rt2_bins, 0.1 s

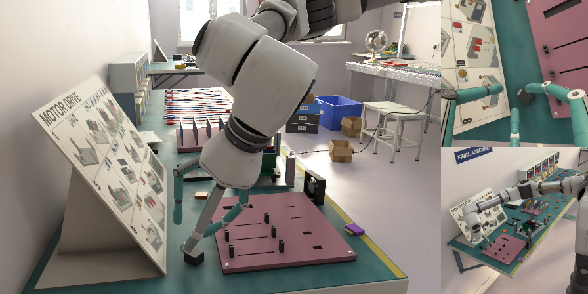R 681 -61 52, 31 -40 -87, -52 69 -50, 43, tips 0 -28 199, 24 14 199, -24 15 199. Base. Camera 762 423 361, -25 -91 -32, -96 27 -1

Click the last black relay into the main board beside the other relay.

0 128 128 128 128 128 128 205 128 137 128 124 125 128 132 125 128 128 128 128
